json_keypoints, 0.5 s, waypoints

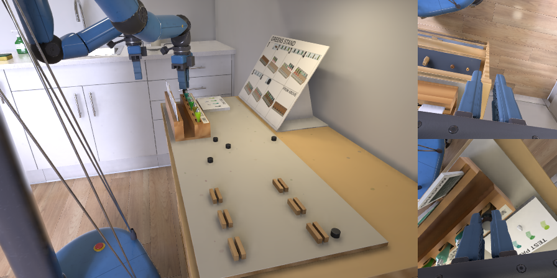R 533 114 102, 0 0 -100, 83 56 0, 15. L 404 265 134, 0 -1 -100, 37 93 -1, 19. Base. Camera -3 -861 387, 50 75 -43, 83 -56 -3
{"right": {"points": [533.3, 113.8, 221.5, 518.6, 104.1, 101.6, 547.4, 123.5, 101.5]}, "left": {"points": [403.9, 266.2, 254.1, 411.1, 282.7, 133.9, 396.9, 246.5, 134.4]}, "base": [0.0, 0.0, 0.000]}

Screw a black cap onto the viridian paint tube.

{"right": {"points": [534.8, 113.1, 220.1, 526.8, 118.5, 100.0, 544.0, 108.3, 100.1]}, "left": {"points": [404.5, 266.3, 253.6, 411.6, 282.7, 133.3, 397.3, 246.6, 133.8]}, "base": [-0.1, -0.1, 0.000]}
